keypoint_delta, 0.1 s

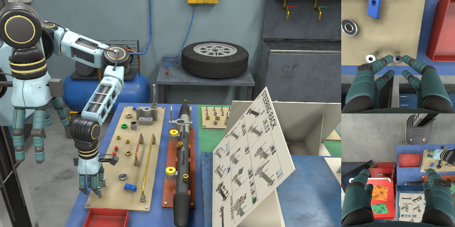R -253 347 547, 0 100 0, 6 0 100, 112, tips 19 -66 131, 19 66 131, -19 66 131, -19 -66 131. L -253 716 817, 0 100 0, -5 0 -100, 18, tips 19 16 132, 19 -18 131, -19 -16 131, -19 17 131. Base. Camera 757, 0 47 88, 100 0 0

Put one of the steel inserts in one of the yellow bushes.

R500500500500500500500500500 L500500500501501515500501484t500499500i500501500m500505500r500495500
